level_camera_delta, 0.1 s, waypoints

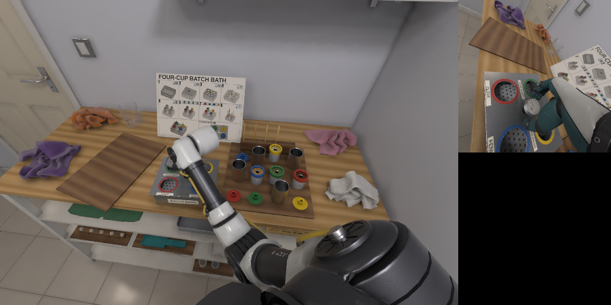R -158 581 498, -1 100 0, -71 -1 71, 51, tips 15 14 124, 24 80 125, 6 80 125, -10 41 62, -22 40 56. Base. Head -37 45. Camera 695, 0 70 71, 100 0 0

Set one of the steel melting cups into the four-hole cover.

R502480500500501499501t500499500i500501500m500501500r500500503l501499502 B500500500 E502501
